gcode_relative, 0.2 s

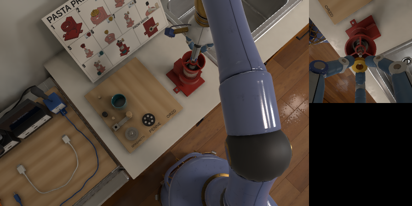R 480 -173 1154, 0 0 -100, 57 -82 0, 20, tips 0 -20 146, 15 8 146, -15 9 147. Base. Camera 258 127 1759, 26 -15 -96, -59 -81 -3

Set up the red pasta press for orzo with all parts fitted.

G91 G1 X-0.3 Y0.0 Z-4.6 A0.0 B0.0 C0.0 S5.9
M100 (index) 0.8 0.4 1.0
M100 (middle) -1.2 -0.6 -0.7
